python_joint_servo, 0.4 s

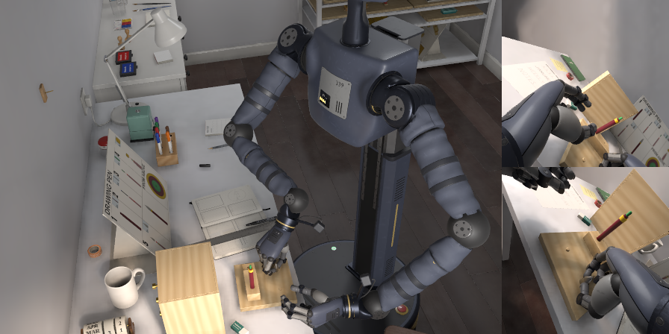R joints 46 5 -98 90 4 -77 88, 423 112 17, 7 1 -100, 98 21 7, 1, tips 18 34 106, 19 57 108, 7 44 67, -9 40 59, -21 40 54. L joints 17 59 -70 81 52 48 92, 478 263 99, 34 -94 0, -94 -34 0, 30, tips 15 -24 124, 24 -69 125, 6 -69 125, -10 -40 66, -22 -39 60. Torso joints 737. Base. Camera 1016 1018 1268, -40 -67 -62, -83 55 -6
right.servo_j([0.805, 0.079, -1.702, 1.564, 0.075, -1.338, 1.535])
right.gripper.move(0.001)
right.move_thumb(0.018, 0.034, 0.106)
right.move_index(0.019, 0.057, 0.108)
right.move_middle(0.007, 0.044, 0.067)
right.move_ring(-0.009, 0.040, 0.059)
right.move_little(-0.021, 0.040, 0.054)
left.servo_j([0.302, 1.030, -1.225, 1.412, 0.915, 0.830, 1.609])
left.gripper.move(0.030)
left.move_thumb(0.015, -0.024, 0.124)
left.move_index(0.024, -0.069, 0.125)
left.move_middle(0.006, -0.069, 0.125)
left.move_ring(-0.010, -0.040, 0.066)
left.move_little(-0.022, -0.039, 0.060)
torso.move(0.737)
base.move(0.000, 0.000, 0.000)

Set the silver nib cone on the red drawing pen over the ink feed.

right.servo_j([0.863, 0.090, -1.669, 1.667, 0.138, -1.426, 1.508])
right.gripper.move(0.000)
right.move_thumb(0.018, 0.038, 0.104)
right.move_index(0.020, 0.051, 0.106)
right.move_middle(0.007, 0.044, 0.064)
right.move_ring(-0.010, 0.041, 0.057)
right.move_little(-0.021, 0.041, 0.051)
left.move_index(0.023, -0.069, 0.126)
left.move_middle(0.007, -0.069, 0.126)
left.move_ring(-0.010, -0.041, 0.066)
left.move_little(-0.021, -0.039, 0.060)
